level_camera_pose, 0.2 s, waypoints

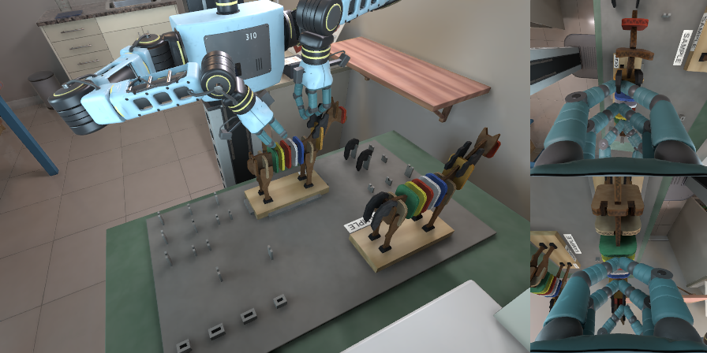R 2 394 559, 48 85 22, -41 0 91, 0, tips 18 -3 129, 19 6 129, -19 4 130, -19 -5 129. L 89 354 610, -2 100 8, 43 9 -90, 0, tips 18 7 130, 19 -7 130, -19 -4 130, -19 5 130. Base. Camera 1419, -5 68 73, 100 7 0
R500598390548585522459500591000t500500500i500500500m500500500r500500500 L522588402498600508543509410000t500500500i500500500m500500500r500500500 B500500500

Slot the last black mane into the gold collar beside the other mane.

R501600390548585522459500591000t500529480i500459465m500461463r500540464 L522590402498600508543509410000t500473483i501544457m500540462r500461464
